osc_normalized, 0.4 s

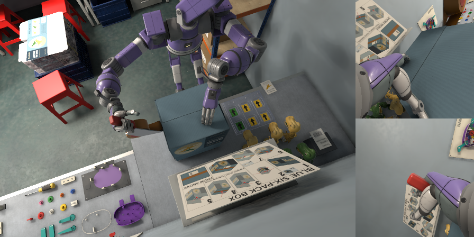R 644 -359 1393, 43 79 44, 90 -38 -21, 17, tips 3 9 124, 21 41 67, 5 40 65, -10 47 68. L 573 -33 1178, 1 0 -100, -90 45 -1, 96, tips 15 36 106, 21 -130 107, 4 -131 108, -12 -131 105. Base. Camera 931 -192 2097, -35 1 -94, 23 97 -8

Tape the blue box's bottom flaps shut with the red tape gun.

[-0.034, 0.347, 0.177, -0.350, -0.033, 0.004, 0.66, 0.000, 0.000, 0.000, 0.002, -0.003, -0.012, -0.001, 0.002, -0.007, 0.000, 0.000, 0.000, 0.000, 0.000, 0.000, 0.000, 0.000, 0.000, -1.00, 0.003, 0.000, -0.007, 0.000, 0.000, 0.000, 0.000, 0.007, 0.002, 0.000, 0.000, 0.000, 0.000, 0.000, 0.000]
